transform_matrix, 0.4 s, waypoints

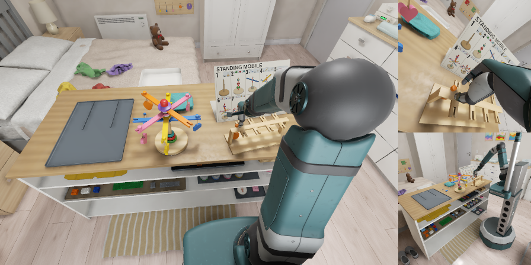R 553 -72 941, 2 0 -100, 98 -17 2, 15, tips 15 25 125, 15 68 126, 6 43 74. Base. Head -5 50. Camera 17 166 1525, 64 -6 -77, -10 -100 0
matrix: 0.174 0.985 0.024 0.553 0.985 -0.173 -0.004 -0.072 0.000 0.024 -1.000 0.941; gripper: 0.015; thumb: 0.015 0.025 0.125; index: 0.015 0.068 0.126; middle: 0.006 0.043 0.074
base: 0.000 0.000 0.000
head: -0.096 0.873

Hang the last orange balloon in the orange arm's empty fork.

matrix: 0.161 0.987 0.024 0.563 0.987 -0.160 -0.004 -0.066 0.000 0.024 -1.000 0.917; thumb: 0.015 0.026 0.125; index: 0.015 0.069 0.126
head: -0.097 0.872
